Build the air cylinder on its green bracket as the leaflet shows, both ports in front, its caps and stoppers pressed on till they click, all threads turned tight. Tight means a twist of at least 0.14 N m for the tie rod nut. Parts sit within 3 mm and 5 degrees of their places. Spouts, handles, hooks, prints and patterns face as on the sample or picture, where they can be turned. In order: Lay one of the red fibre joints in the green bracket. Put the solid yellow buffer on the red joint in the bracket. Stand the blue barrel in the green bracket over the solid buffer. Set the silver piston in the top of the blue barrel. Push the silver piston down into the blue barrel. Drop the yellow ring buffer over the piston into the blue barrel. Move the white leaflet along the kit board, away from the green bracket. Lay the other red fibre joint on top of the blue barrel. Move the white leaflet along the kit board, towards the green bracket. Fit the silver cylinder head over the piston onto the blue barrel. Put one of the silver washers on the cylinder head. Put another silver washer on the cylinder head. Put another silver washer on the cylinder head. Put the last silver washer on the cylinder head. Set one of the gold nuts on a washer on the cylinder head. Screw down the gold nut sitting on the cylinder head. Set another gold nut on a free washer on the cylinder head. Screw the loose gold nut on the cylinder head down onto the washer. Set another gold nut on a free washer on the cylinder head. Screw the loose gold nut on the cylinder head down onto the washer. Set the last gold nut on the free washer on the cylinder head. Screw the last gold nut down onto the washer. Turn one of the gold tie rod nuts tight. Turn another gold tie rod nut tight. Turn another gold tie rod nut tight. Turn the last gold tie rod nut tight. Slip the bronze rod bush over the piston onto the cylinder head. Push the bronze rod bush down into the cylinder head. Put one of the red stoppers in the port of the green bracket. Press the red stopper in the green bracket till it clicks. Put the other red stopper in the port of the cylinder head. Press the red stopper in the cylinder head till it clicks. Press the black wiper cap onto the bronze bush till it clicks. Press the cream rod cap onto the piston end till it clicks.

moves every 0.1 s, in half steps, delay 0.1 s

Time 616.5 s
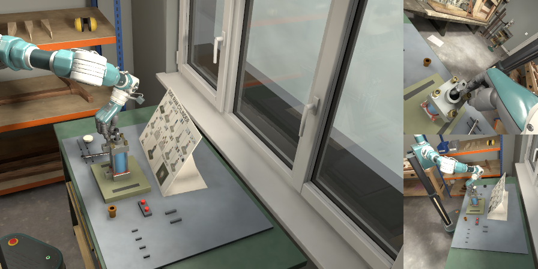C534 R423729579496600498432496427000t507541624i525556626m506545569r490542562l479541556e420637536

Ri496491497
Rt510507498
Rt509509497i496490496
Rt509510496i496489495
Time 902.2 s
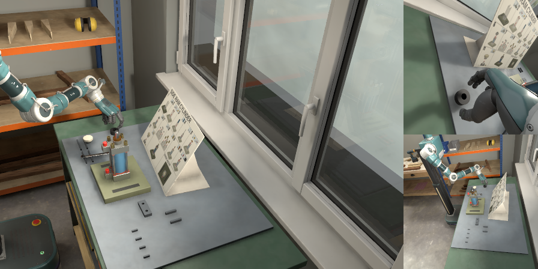C534 R409771661500600500595500468058t515510624i524583625m506584625r490540566l479539560e349713594

hold
R500502500
R504512499
R506522498e515494499
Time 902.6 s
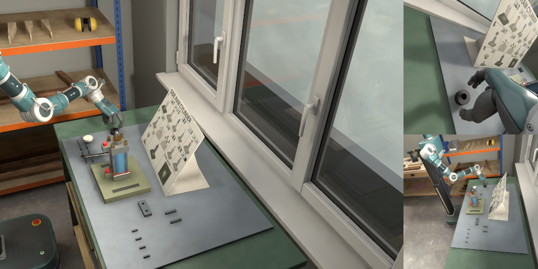C534 R409771661500600500595500468058t515510624i524583625m506584625r490540566l479539560e349713594

R504528499e518492498
R503528497e513494500
R499524498e505496502
R498518501e501496504
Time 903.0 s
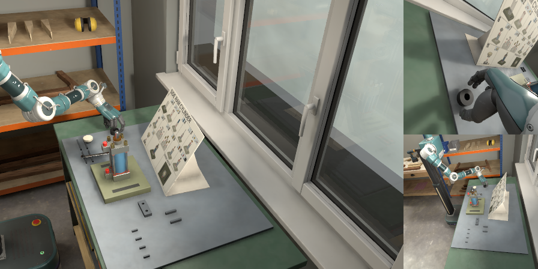C534 R410777660500600500595500468058t515510624i524583625m506584625r490540566l479539560e352712594

Re499498504
R498502501
hold
hold
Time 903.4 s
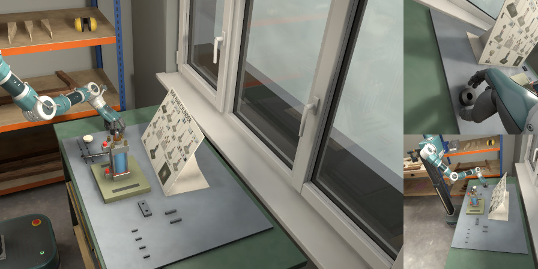C534 R410779660500600500595500468058t515510624i524583625m506584625r490540566l479539560e352712594

hold
hold
hold
R497500499
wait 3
Rt500504500i500496500m500496500
Rt500505500i500495500m500495500
Rt500505500i500495500m500495500
R498498501t500504500i500495500m500495500
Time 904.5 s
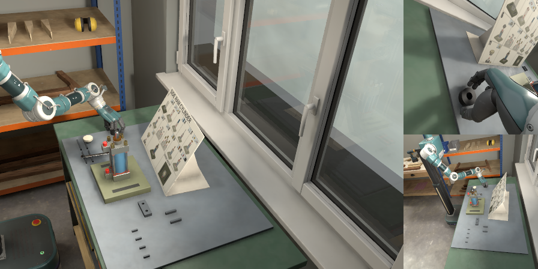C534 R410779660500600500595500468049t515514624i524578625m506579625r490540566l479539560e352712594

Rt500504500i500495500m500495500
Rt500504500i500496500m500495500
Rt500504500i500496500m500495500
Rt500504500i500496500m500495500
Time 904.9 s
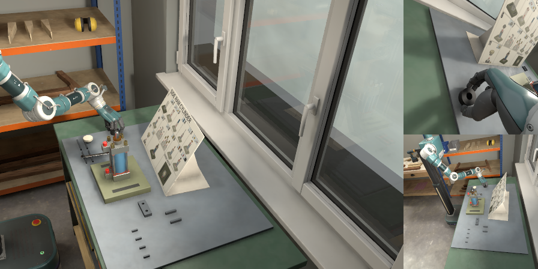C534 R410779660500600500595500468039t515519624i523573625m506573625r490540566l479539560e352712594

Rt500504500i500496500m500495500
Rt500502500i501500500m500499500
Rt500508499i500498500m500498499r500500499l500500499
Rt501513497i499496499m500496498r500500497l500500497
Rt501515497i499494499m500494498
Rt501515497i499492498m500491498r500500497l501500497
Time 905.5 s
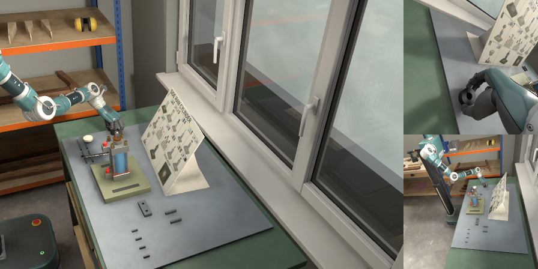C534 R410779660500600500595500468036t515521624i524572625m506572625r490540564l479539558e352712594

Ri499491498r500500497l501501497
Rr500500497
Ri499492499r500500497l500500498
R498494501r500500497l500500498
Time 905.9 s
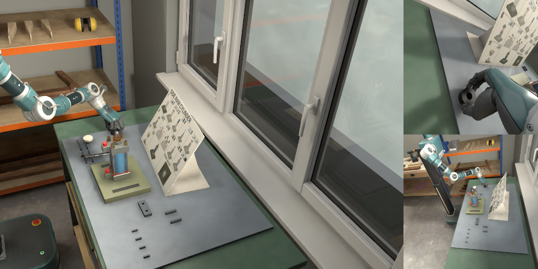C534 R410779660500600500595500468035t515521624i524571625m506571625r490540560l479540554e352712594

R498480501
R499464496500498500500
R500450489500490500500r500501498l500501499
R502444482500482500500
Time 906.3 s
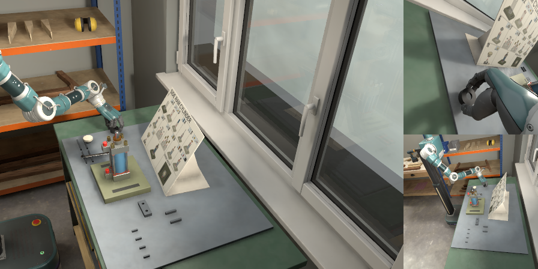C534 R410774660500600500595500469035t515521624i524571626m506571625r490540558l479540553e352712591

R504442475500472500500
R504442469500466500500r499501499l500501499
R505442466500462500500
R505442466500460500500e532486427
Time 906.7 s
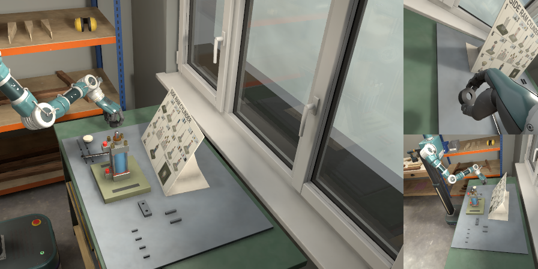C534 R411762654500600500599500489035t515521624i524571626m506571625r490541556l478541551e356713577

R506444468500460500500r500502499e534482429
R508444468500462500500e534478433
R507444466500462500500
R506444464498462501500
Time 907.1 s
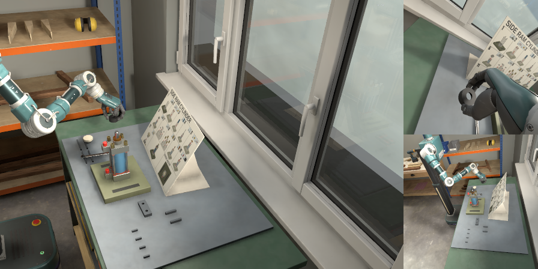C534 R414750647500600500598500518035t515521624i524571626m506571625r490543556l478542551e363709562

R506448464498460501500
R506450462500460500500
R507452459500462500500
R508454457500462500500
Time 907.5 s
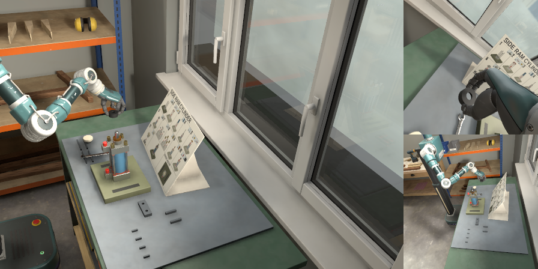C534 R415739639500600500589500545035t515521624i524571626m506571625r490543556l478542551e368702548

R510458456500462500500
R509462454500460500500
R511464452500460500500
R509466448500462500500
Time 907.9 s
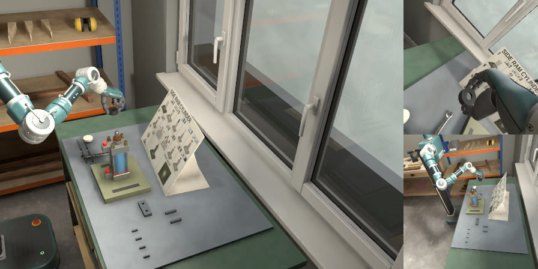C534 R418730629500600500573500568035t515521624i524571626m506571625r490543556l478542551e371692535

R511468447500462500500
R511472445498462501500
R512476443499460503500
R512478443501460502500
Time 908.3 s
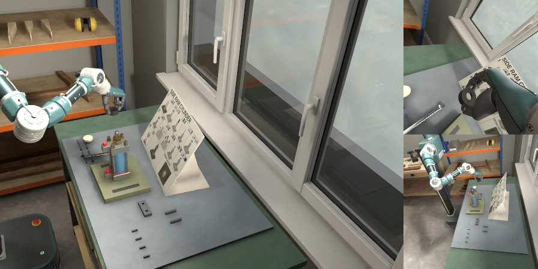C534 R420724618500600500552500586035t515521624i524571626m506571625r490543556l478542551e372681523

R513478440500460500500
R512480438500460500500
R512480438500460500500
R513480440498462501500
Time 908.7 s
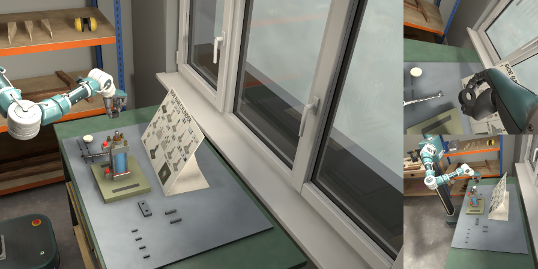C534 R424719605500600500525500597035t515521624i524571626m506571625r490543556l478542551e371673516

R513478440498462501500
R512480438500460500500
R512480438500460500500
R512480438498460501500
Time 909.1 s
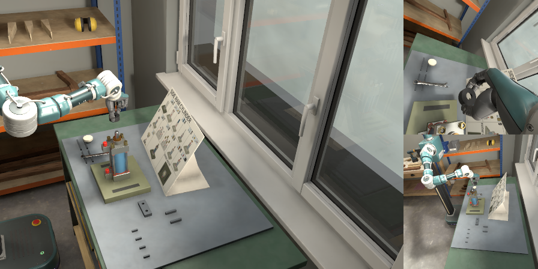C534 R427715592500600500497500600035t515521624i524571626m506571625r490543556l478542551e371669514

R513478440498460501500
R514482442500462500500
R510492450500464500500
R507502459498468501500
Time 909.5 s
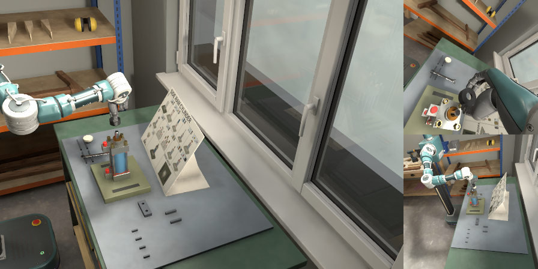C534 R430711579500600501470499595035t515521624i524571626m506571625r490543556l478542551e373667515

R503512473498476501500
R502514487498486501500
R498510494
R497502499499498498500
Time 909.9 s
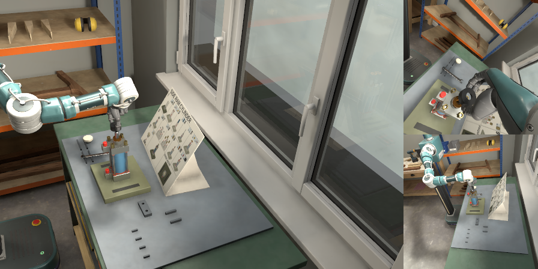C534 R431714574499600500456499590035t515521624i524571626m506571625r490543556l478542551e374668517

R496498501
hold
R498500501
R500506500501502504500
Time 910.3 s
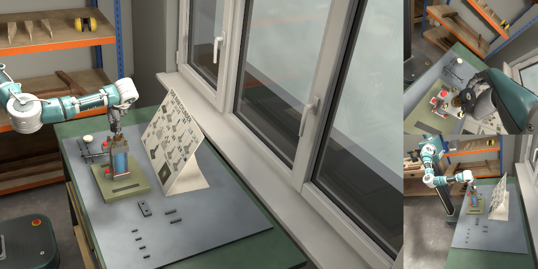C534 R431714574500600500456500590035t515521624i524571626m506571625r490543556l478542551e374668517

R502514499502504506500
R500522500
R496522501
R496512501
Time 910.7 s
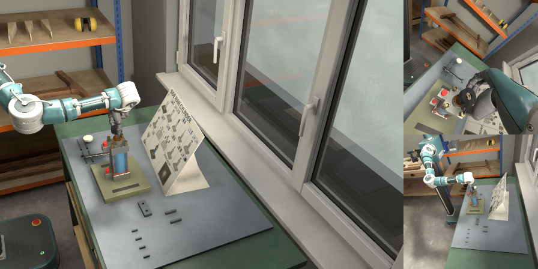C534 R432717574497600501457498590035t515521624i524571626m506571625r490543556l478542551e374670518

hold
hold
hold
R496500501
hold
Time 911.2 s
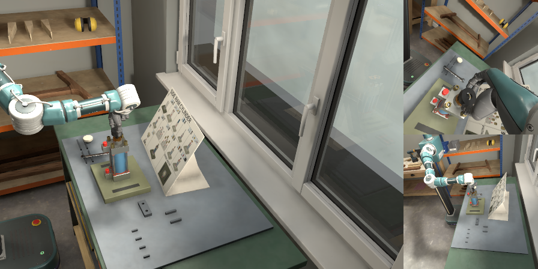C534 R432718574497600501457498590035t515521624i524571626m506571625r490543556l478542551e374670518

R496502501
R496504501
R496508501
R496508501
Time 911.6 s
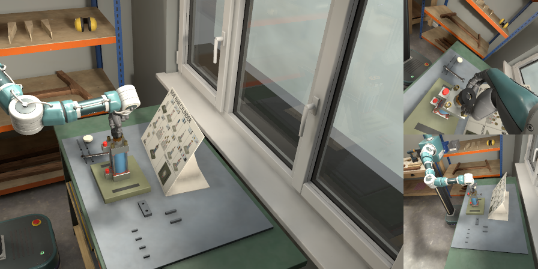C534 R432720574497600501457498590035t515521624i524571626m506571625r490543556l478542551e374671518

R496508501
R496508501
hold
hold
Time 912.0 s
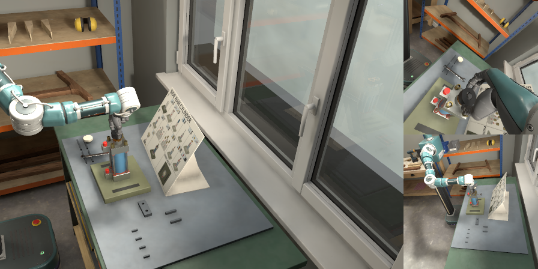C534 R432721574497600501457498590035t515521624i524571626m506571625r490543556l478542551e374671519

Rt502514497i499492498
hold
R498502501
R498510501
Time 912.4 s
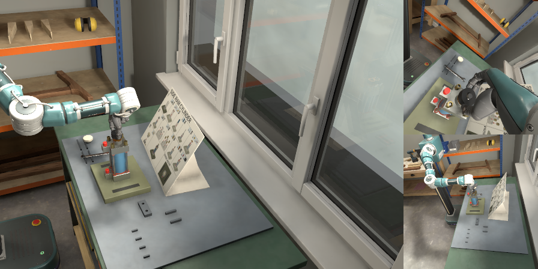C534 R432722574498600501457498590035t516520624i524570625m506570625r490543556l478542551e374671519

R496518501
R496520501
R496518501
R496510501
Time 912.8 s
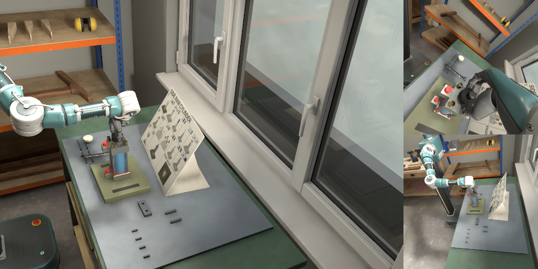C534 R432726574497600501457498590035t516520624i524570625m506570625r490543556l478542551e374673519

hold
hold
Rt501521495i498491497m500491496r500500501
Rt503537487i498482495m499483493r500499502l500500501
Rt506552474i497474490m499475488
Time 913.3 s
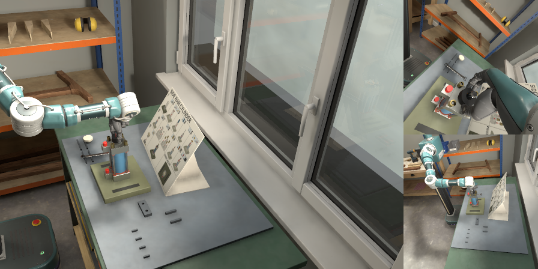C534 R432726574498600501457498590034t516521624i524570625m506569625r490543556l478542551e374673520

Rt506552474i497473490r499500500
Rt506552474i496473490m498474488l500500499
Rt506552473r500501499
hold
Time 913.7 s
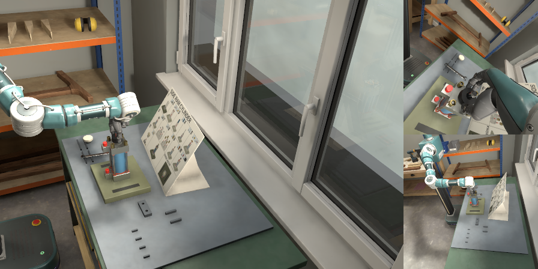C534 R432726574498600501457498590032t516522624i523570625m502568624r489543557l478542551e374673519

R497502503
R497504503
R497508503
R496510501t502552473i498471489
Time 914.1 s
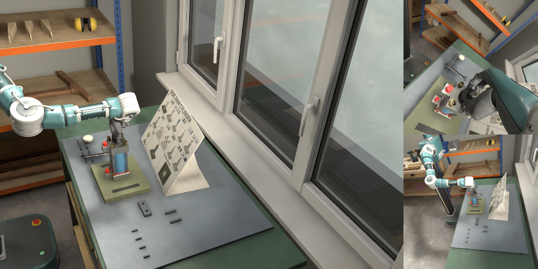C534 R432726574498600501457498590031t518522624i522570625m500566624r490543556l478542551e374673520

R496512501
R496514501
R497518503t501551473
R499520503
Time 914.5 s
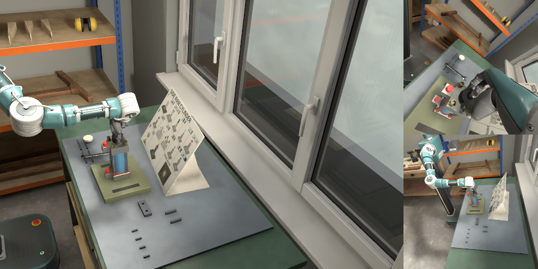C534 R432727574498600501457498590031t518522624i519570625m500566624r490543556l478542551e374673520

Rt504552473i501472491m505478490
hold
hold
hold
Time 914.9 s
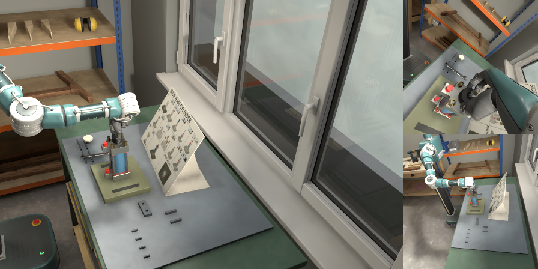C534 R432727574498600501457498590031t520522624i523570625m501566624r490543556l478542551e374673520

R494522502
R494526502
R494530502
R496532501
R496532501
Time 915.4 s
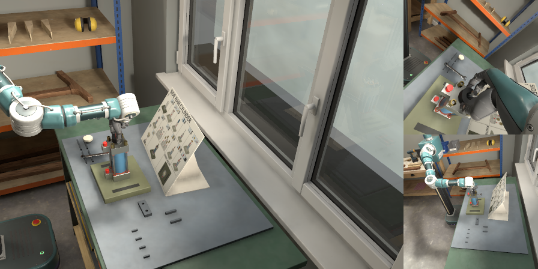C534 R432727574499600502457498590031t520522624i523570625m501566623r490543556l478542551e374674520

hold
hold
R496524501
R496518501
R496510501
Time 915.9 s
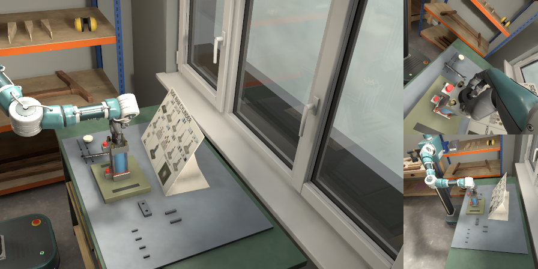C534 R432727574499600502457498590031t520522624i523570625m501566623r490543556l478542551e374674520

R496504501
hold
R495504504
hold
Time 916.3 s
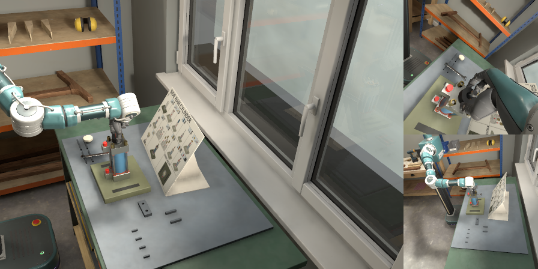C534 R432727574498600501457498590031t520522624i523570626m501566624r490543556l478542551e374673520

hold
Rt500529491i499485496m503488496
R494502502t500501500i500500501m500499500
Rt500499500i500501500m500501500
R496500501t500499500i500502500m499502500
R498490501t500500499i500502499m499503500
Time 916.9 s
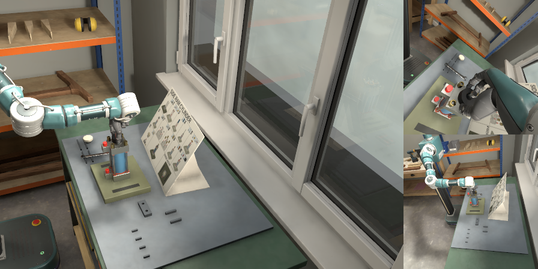C534 R432727574498600501457498590036t520518625i523572626m501567624r490543556l478542551e374673520

R498476501t500499500i500503500m499504501
R497456499t498493499i500508500m501510501r500498503l501499503e506478492
R496442499t496491500i500511500m503514501r500499503
R496436499t496494500i500507500m503510501r500498507l501498506
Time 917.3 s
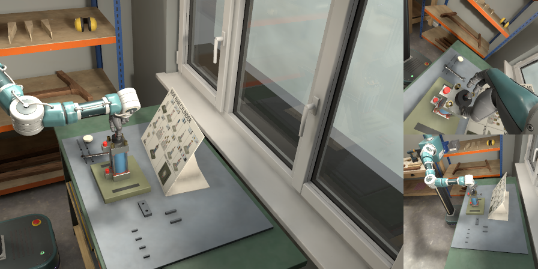C534 R432719574498600501457498590051t518513624i523580626m501577625r490542559l478541553e374670518

R498440501t497498500m504504500r500499505l500499504
R498454501m503501500r500500504l500500503
R498468501t499501500i500499500r500500502l500500502
R496482501r500500502
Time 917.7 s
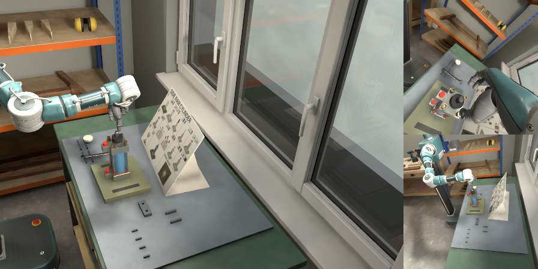C534 R432709574498600501457498590056t515511624i523582626m506582625r490541564l478540558e375667517

Rm501500500
R496498501r500499501l501500501
hold
R495500504t500498500i500503500m500503500
R486504515
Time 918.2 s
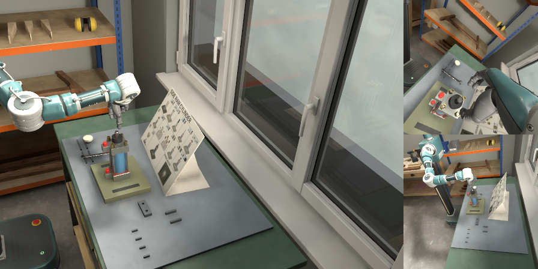C534 R432708574497600501457498590056t515511624i523582626m506582625r490540566l479539559e375667517

R473508533m500502500
R459512552
R447518567499500498500
R439522579
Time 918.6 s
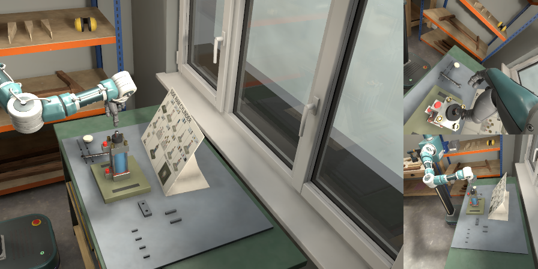C534 R425711584498600501457498590060t515510624i523585626m506584625r490540566l479539559e374669517

R435522586
R434522589
R433526587502500499500e503524520
R434532584
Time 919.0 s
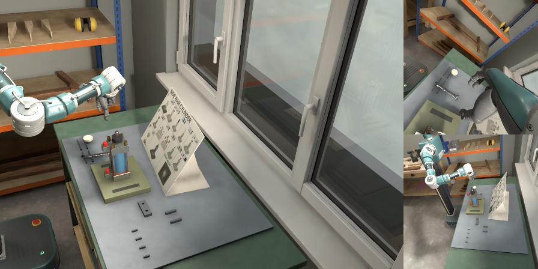C534 R412716602498600500457499590060t515510624i523585626m506584625r490540566l479539559e374674521

R435536582501500497500
R439548579
R444556575
R448568569
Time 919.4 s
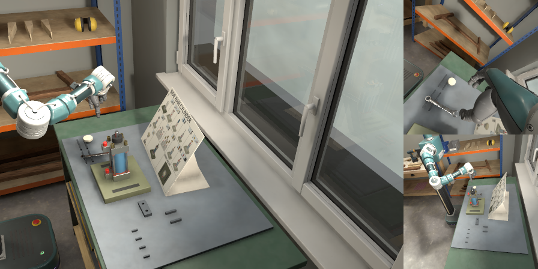C534 R400726619499600500457499590060t515510624i523585626m506584625r490540566l479539559e374682528

R452576563
R458584555
R462590549
R465592544501500497500
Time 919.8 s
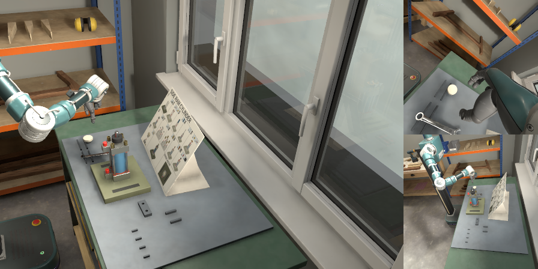C534 R392744631499600500457499590060t515510624i523585626m506584625r490540566l479539559e372692537

R466592542
R469586538
R472576535499500498500
R478558527
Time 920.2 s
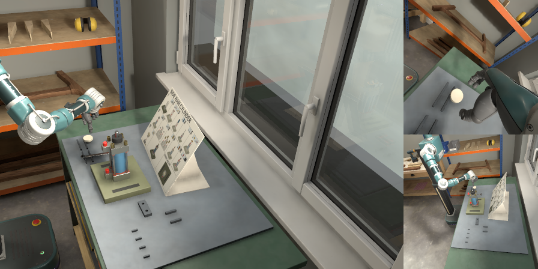C534 R386762638500600500457500590060t515510624i523585626m506584625r490540566l479539559e367701545

R485538518
R493518509
R497506503
hold
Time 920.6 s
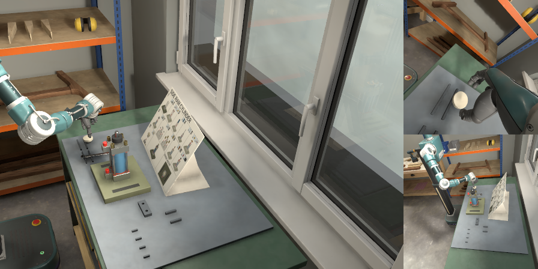C534 R384768641500600500457500590060t515510624i523585626m506584625r490540566l479539559e366703548

hold
R497510497
R496522495
R494528494502500499500
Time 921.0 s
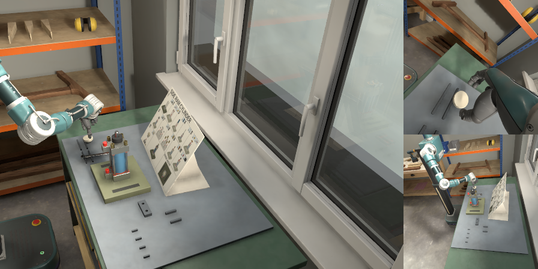C534 R384770640500600500457500590060t515510624i523585626m506584625r490540566l479539559e365703548

R495528498
R497526499
R498520501
R498512501
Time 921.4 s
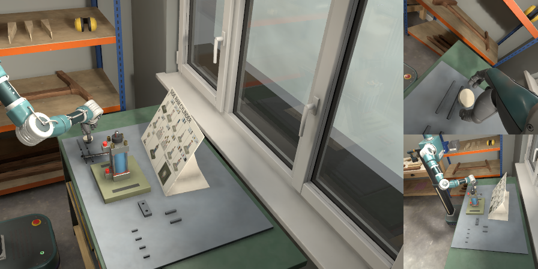C534 R384775640500600501457499590060t515510624i523585626m506584625r490540566l479539559e364705549

hold
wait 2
Rt500506500i500496500m500495500
hold
Ri500496500m500495500
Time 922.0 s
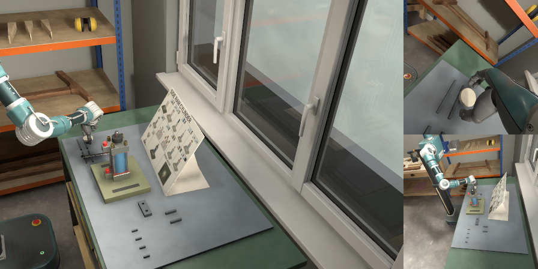C534 R384776640500600501457500590055t515512624i523583626m506582625r490540566l479539559e364705549

Rt500504500i500495500m500495500
Rt500504500i500495500m500495500
Ri500495500m500495500
Rt500503500i500494500m500495500
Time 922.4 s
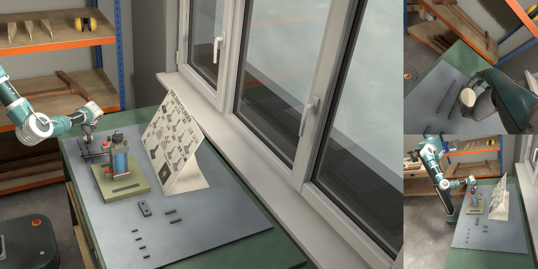C534 R384776640500600501457500590044t515517624i523577626m506575625r490540566l479539559e364705549

Rt500504500i500494500m500495500
Ri500494500m500495500
Rt500502500i500498500m500499500
Rt500508499i500496499m500498499r500501499l500500499
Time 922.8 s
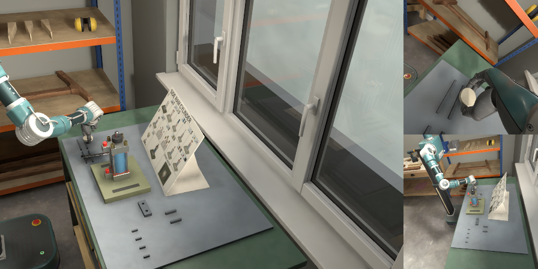C534 R384776640500600501457500590038t515518625i524572626m506571626r490540566l479539559e364705549

Rt501514497i500494498m500495498r500500497l500500497
Rt501515497i499493498m500494498
Rt501515497i499492498m500492498r500500497
Rr500500497l501501498
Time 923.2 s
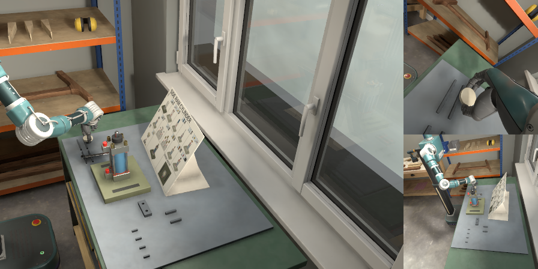C534 R384776640500600501457500590036t515520624i524572625m507571625r490540563l479540556e364705549

Rl501501498
Rr500500497l500501498
R498490501
R498476501r500501497l500500498
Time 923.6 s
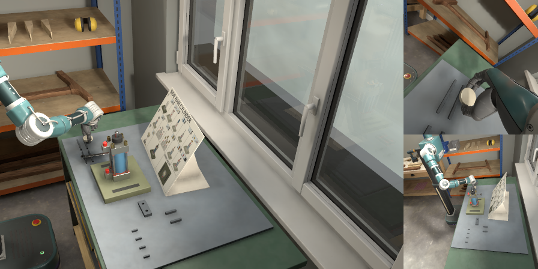C534 R384776640500600501457500590036t515520624i524571625m507571625r490540559l479541554e364705549

R499460498
R499444498l500501498
R504428492r499501499
R511412483
